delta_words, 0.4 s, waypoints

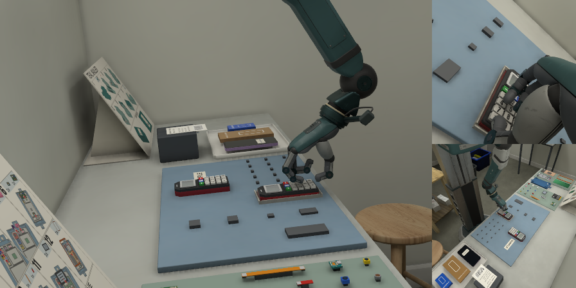R 160 410 1118, -1 100 -6, -100 -2 -3, 12, tips 18 28 106, 17 66 108, 6 43 74. Camera 1249, -2 26 96, 100 9 0

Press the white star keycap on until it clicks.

R left 12 near 3 tipaway 2 ccw 4 tipleft 6 close 1t500500500i500500500m500500500
